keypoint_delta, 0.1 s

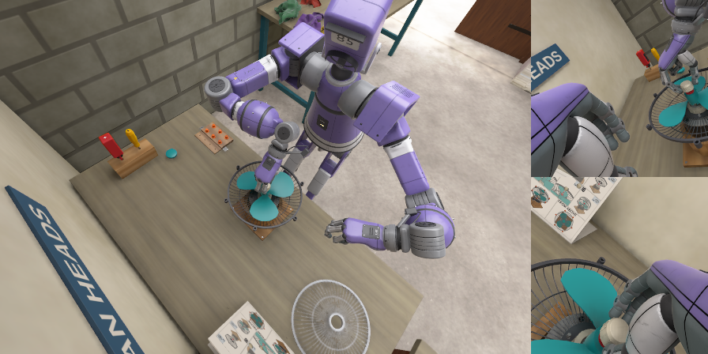R 68 815 440, -1 100 0, -60 0 -80, 28, tips 14 25 124, 24 68 125, 6 68 125, -10 43 56. L 261 690 220, -30 95 8, 92 31 -24, 28, tips 15 -25 124, 24 -69 125, 6 -68 125, -10 -40 66. Base. Camera 1040, 7 86 50, 100 -8 0

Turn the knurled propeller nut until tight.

R499501499482499516519499488t500498500i500503500m500503500r500500500 L499500500505501500496498502t500500500i499500501m500499500r500500500 B500500500
